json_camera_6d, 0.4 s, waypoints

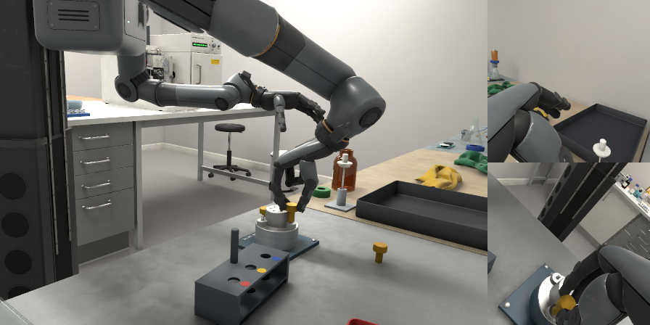R 93 78 792, -4 98 21, -87 -13 48, 16, tips 15 31 123, 25 62 124, 6 63 124, -13 41 60. L 159 -114 1131, 43 77 -47, -90 35 -25, 96, tips 17 13 122, 29 -106 123, 6 -107 125, -18 -107 121. Base. Camera 337, 4 -98 -21
{"right": {"position": [0.093, 0.078, 0.792], "rotation": [-0.493, 0.161, -0.855, -0.869, -0.134, 0.476], "gripper": 0.016, "thumb": [0.015, 0.031, 0.123], "index": [0.025, 0.062, 0.124], "middle": [0.006, 0.063, 0.124], "ring": [-0.013, 0.041, 0.060]}, "left": {"position": [0.159, -0.114, 1.131], "rotation": [0.025, -0.532, -0.846, -0.904, 0.350, -0.246], "gripper": 0.096, "thumb": [0.017, 0.013, 0.122], "index": [0.029, -0.106, 0.123], "middle": [0.006, -0.107, 0.125], "ring": [-0.018, -0.107, 0.121]}, "base": [0.000, 0.000, 0.000]}

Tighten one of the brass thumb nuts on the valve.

{"right": {"position": [0.091, 0.078, 0.793], "rotation": [-0.985, 0.004, -0.170, -0.167, -0.214, 0.963], "gripper": 0.003, "thumb": [0.019, 0.036, 0.122], "index": [0.025, 0.058, 0.124], "middle": [0.006, 0.061, 0.123], "ring": [-0.013, 0.042, 0.057]}, "left": {"position": [0.158, -0.115, 1.131], "rotation": [0.024, -0.532, -0.846, -0.904, 0.351, -0.246], "gripper": 0.096, "thumb": [0.017, 0.013, 0.122], "index": [0.029, -0.106, 0.124], "middle": [0.006, -0.107, 0.125], "ring": [-0.018, -0.107, 0.121]}, "base": [0.000, 0.000, 0.000]}
